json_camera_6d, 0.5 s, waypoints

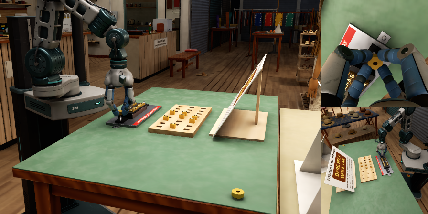R -150 12 1249, 0 96 27, -86 -14 49, 21, tips 0 -18 158, 21 0 157, 0 22 158, -20 0 157. Base. Camera 400, 0 -96 -27
{"arm": {"position": [-0.150, 0.012, 1.249], "rotation": [-0.511, 0.230, -0.828, -0.859, -0.138, 0.492], "gripper": 0.021, "thumb": [0.000, -0.018, 0.158], "index": [0.021, 0.000, 0.157], "middle": [0.000, 0.022, 0.158], "ring": [-0.020, 0.000, 0.157]}, "base": [0.000, 0.000, 0.000]}

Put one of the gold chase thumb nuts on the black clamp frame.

{"arm": {"position": [-0.148, 0.024, 1.250], "rotation": [-0.515, 0.230, -0.826, -0.857, -0.138, 0.496], "gripper": 0.007, "thumb": [0.000, -0.010, 0.154], "index": [0.009, 0.000, 0.152], "middle": [0.000, 0.009, 0.152], "ring": [-0.008, 0.000, 0.152]}, "base": [0.000, 0.000, 0.000]}
